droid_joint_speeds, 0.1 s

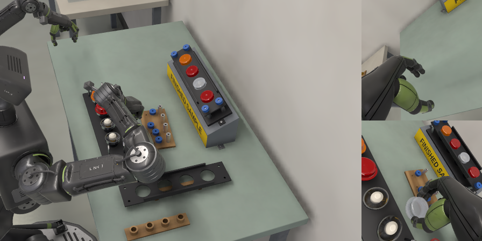R joints 115 34 -92 124 79 -76 73, 402 -34 100, 0 -1 -100, 93 37 -1, 41, tips 15 17 124, 24 73 125, 6 74 125, -10 41 57, -22 41 51. L joints 120 97 -87 110 91 -86 10, 370 474 133, 1 1 -100, -100 4 -1, 62, tips 15 -8 124, 24 -85 125, 7 -85 125, -10 -40 66, -21 -39 60. Torso joints 301. Base. Camera -95 -1113 1261, 40 60 -70, 86 -51 5

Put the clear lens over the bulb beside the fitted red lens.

[0.08, -0.59, 0.13, -0.02, 0.00, -0.09, 0.38, 0.73, 0.000, 0.000, 0.000, 0.000, 0.000, 0.000, 0.000, 0.000, 0.000, 0.000, 0.000, 0.000, 0.000, 0.000, 0.000, 0.00, 0.00, 0.00, 0.00, 0.00, 0.00, 0.00, 0.35, 0.000, 0.000, 0.000, 0.000, 0.000, 0.000, 0.000, 0.000, 0.000, 0.000, 0.000, 0.000, 0.000, 0.000, 0.000, -0.001, 0.000, 0.000, 0.00]
